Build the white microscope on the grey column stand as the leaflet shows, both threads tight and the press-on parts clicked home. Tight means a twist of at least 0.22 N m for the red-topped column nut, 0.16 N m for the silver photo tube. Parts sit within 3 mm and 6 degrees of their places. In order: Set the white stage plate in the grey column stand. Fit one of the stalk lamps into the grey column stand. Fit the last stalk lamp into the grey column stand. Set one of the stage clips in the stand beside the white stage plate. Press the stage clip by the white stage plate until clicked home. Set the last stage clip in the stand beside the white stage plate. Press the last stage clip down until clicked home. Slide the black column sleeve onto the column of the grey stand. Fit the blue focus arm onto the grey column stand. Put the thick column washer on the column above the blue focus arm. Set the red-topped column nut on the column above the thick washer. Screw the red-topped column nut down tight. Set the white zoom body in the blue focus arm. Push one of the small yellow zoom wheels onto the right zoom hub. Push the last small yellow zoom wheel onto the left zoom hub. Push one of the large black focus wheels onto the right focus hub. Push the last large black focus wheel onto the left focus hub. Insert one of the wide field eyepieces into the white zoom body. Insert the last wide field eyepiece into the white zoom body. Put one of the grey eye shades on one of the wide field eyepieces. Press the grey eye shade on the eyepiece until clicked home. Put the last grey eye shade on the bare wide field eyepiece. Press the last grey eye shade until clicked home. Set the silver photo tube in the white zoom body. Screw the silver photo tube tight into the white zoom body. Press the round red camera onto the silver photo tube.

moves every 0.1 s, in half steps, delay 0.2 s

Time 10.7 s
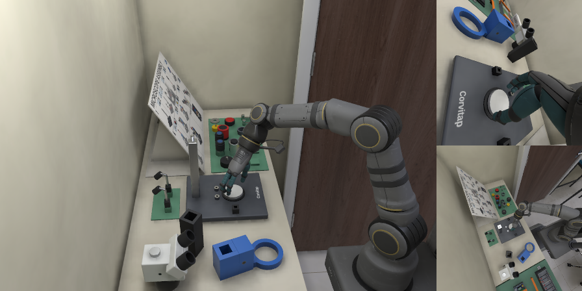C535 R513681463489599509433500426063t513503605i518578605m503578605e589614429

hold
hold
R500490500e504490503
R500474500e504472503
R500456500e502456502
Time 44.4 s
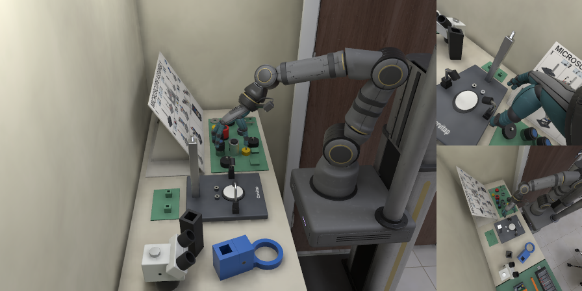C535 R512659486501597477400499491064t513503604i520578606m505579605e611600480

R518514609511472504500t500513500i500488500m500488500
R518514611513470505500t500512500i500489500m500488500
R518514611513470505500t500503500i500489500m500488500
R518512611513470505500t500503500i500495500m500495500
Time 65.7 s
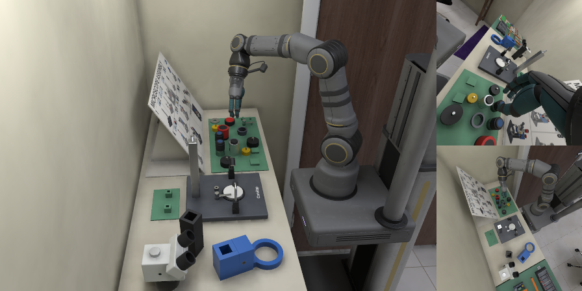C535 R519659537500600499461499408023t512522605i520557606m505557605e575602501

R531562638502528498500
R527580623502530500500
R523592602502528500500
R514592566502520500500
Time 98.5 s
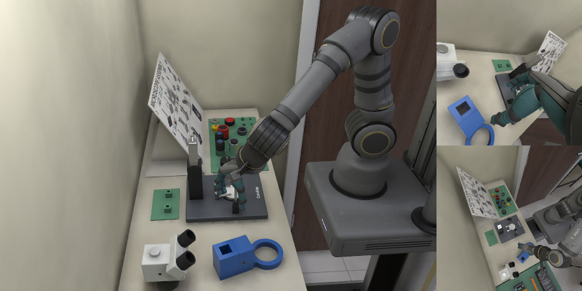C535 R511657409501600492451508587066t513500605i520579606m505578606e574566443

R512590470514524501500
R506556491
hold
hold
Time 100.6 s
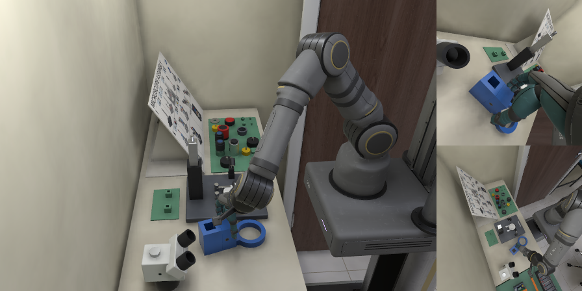C535 R507671415500600500464500593066t513500605i520579606m505578606e557575440

R500500502
hold
hold
R500500502
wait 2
R490480520500504500500
R481466535500508500500
R481484537500510500500
R487516524
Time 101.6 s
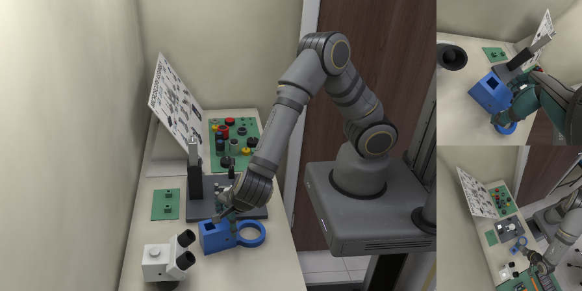C535 R505669418500600500466500594066t513500605i520579606m505578606e558574441

R496528511
hold
hold
R500500502
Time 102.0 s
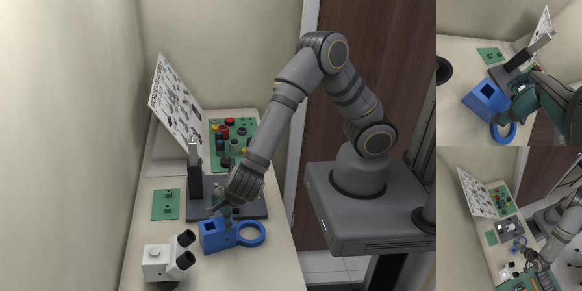C535 R504671421500600500468500595066t513500605i520579606m505578606e556575441

hold
R500502502
R500516500500502500500
R498530500t500503500i500498500m500498500
R498538500t500508500i500493500m500492500
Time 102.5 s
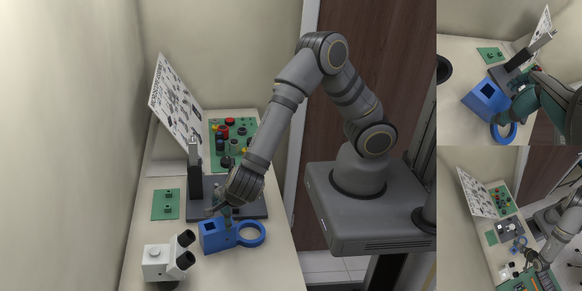C535 R504672421500600500468500595066t513500605i520579606m505578606e556575441

R498538502t500512500i500489500m500489500
R500526502500500502500t500511500i500489500m500488500
Rt500511500i500489500m500488500
Rt500498500i500492500m500500499
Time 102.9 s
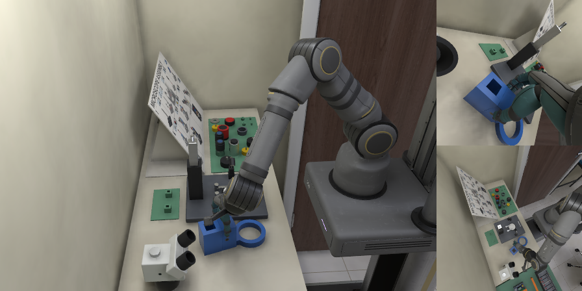C535 R504679421500600500469500595046t513510605i520569606m505569606e552578440

Rt501513498i500495499m500494498
Rt502528494i499489498m500487496
Rt503539487i498484496m500482494
R500500500t503537488i498483496
Rt503538487i499480495m499479493
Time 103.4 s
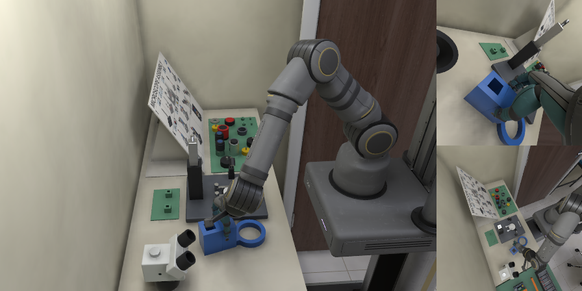C535 R504679421499600500469500595042t513512604i520567605m505567605e552578440

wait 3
R502480502
R506458503
R514430513500504500500e543464518
R524414523500506500500e559456523
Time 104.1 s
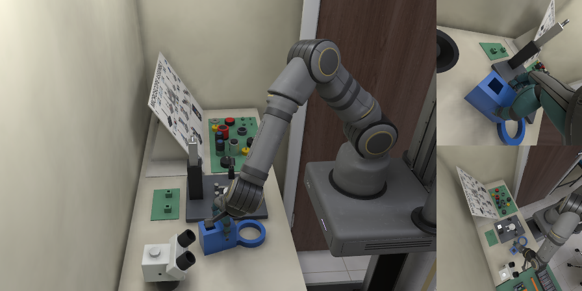C535 R504678421500600500469500595042t513512605i520566605m505567605e554577440

R525400537500508500500
R524394547500508500500
R516392554500510500500
R512394557500510498500
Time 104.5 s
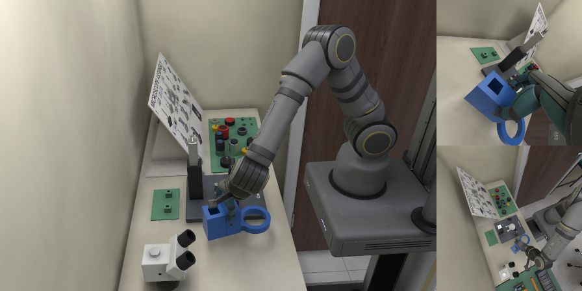C535 R507663425499600500472500596042t513512605i520566605m505567605e566569444

R505396562502510498500
R498398563502510500500
R494400566500512500500
R487402567500512500500
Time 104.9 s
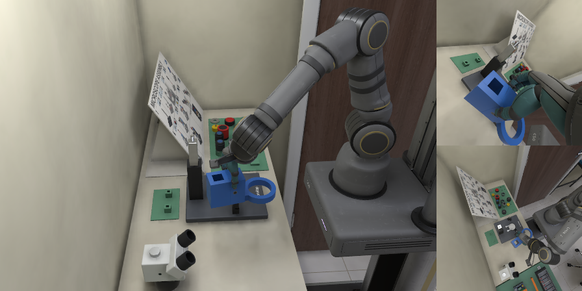C535 R509645435500600500478500598042t513512605i520566605m505567605e581564445

R481406570500510500500
R474408570502510500500
R468412571500512500500
R460418572500512500500t505538486i498480496m500480494
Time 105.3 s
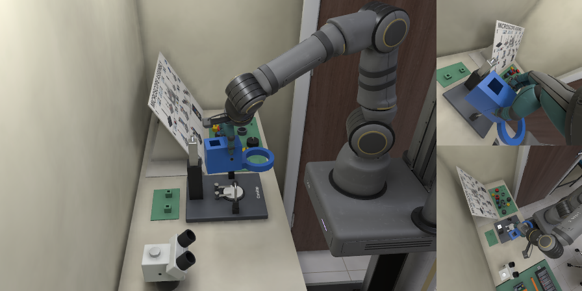C535 R506627448499600500485500599042t513512605i520566605m505567605e586563446

R452434568500512500500
R446456559502512500500
R451486542502510500500
R461514525502508500500
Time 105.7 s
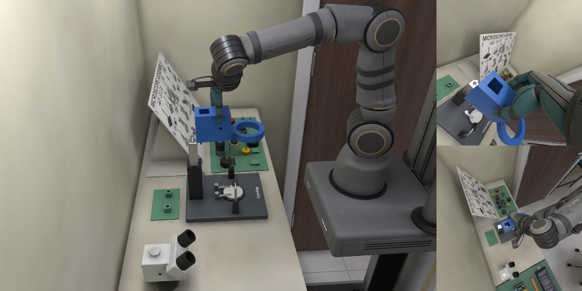C535 R500615459500600500492500600042t514513605i521567605m506567605e580564448

R478534510
R491540504
R500528502
R502512500
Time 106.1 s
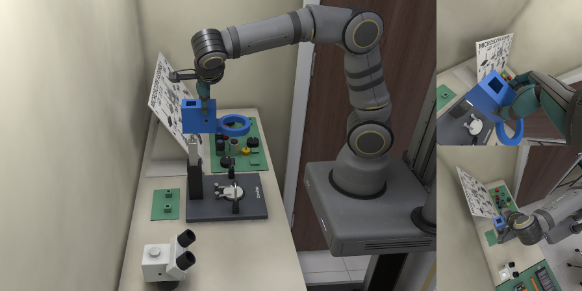C535 R493619463500600501496499600042t515513605i521567605m506567605e574565450

R500500500t502537486
hold
hold
hold
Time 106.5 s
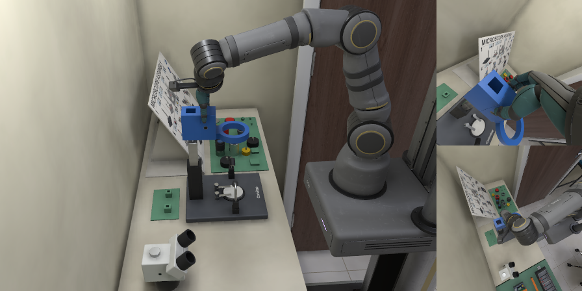C535 R493621463499600501496499600042t515513604i521567605m506567605e574565450

R500500502498498500500
R500504500
R502506500498498498500
R502508500500498498500
R500508502500498498500
